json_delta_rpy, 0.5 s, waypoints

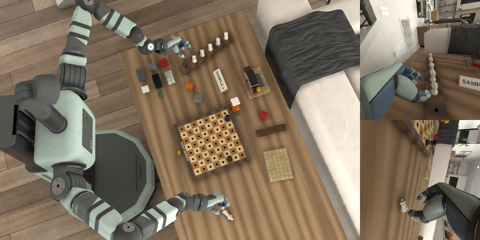R 610 -286 53, 43 -50 -75, 76 65 0, 18, tips 13 18 104, 13 61 105, 5 37 63, -8 34 55. L 507 398 77, 59 -33 -74, -50 -87 -1, 18, tips 13 -18 104, 13 -60 106, 6 -37 63, -9 -34 55. Base. Camera 595 -526 1868, -7 32 -94, 99 -5 -9

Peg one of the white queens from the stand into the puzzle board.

{"right": {"position": {"x": 1.5, "y": -3.6, "z": -37.5}, "rotation": {"roll": -0.4, "pitch": -0.4, "yaw": -0.5}, "thumb": {"thumb_x": -0.1, "thumb_y": -0.6, "thumb_z": 0.0}, "index": {"index_x": 0.0, "index_y": -0.8, "index_z": -0.1}, "middle": {"middle_x": 0.0, "middle_y": 0.0, "middle_z": -0.4}, "ring": {"ring_x": 0.0, "ring_y": 0.0, "ring_z": -0.1}}, "left": {"position": {"x": 0.0, "y": 0.1, "z": 0.0}, "thumb": {"thumb_x": 0.3, "thumb_y": 0.5, "thumb_z": 0.0}, "index": {"index_x": -0.1, "index_y": 0.2, "index_z": 0.0}, "middle": {"middle_x": 0.0, "middle_y": 0.3, "middle_z": -0.4}, "ring": {"ring_x": 0.0, "ring_y": 0.0, "ring_z": 0.1}}, "base": {"forward": -0.3, "left": 0.2, "turn_left": 0.0}}
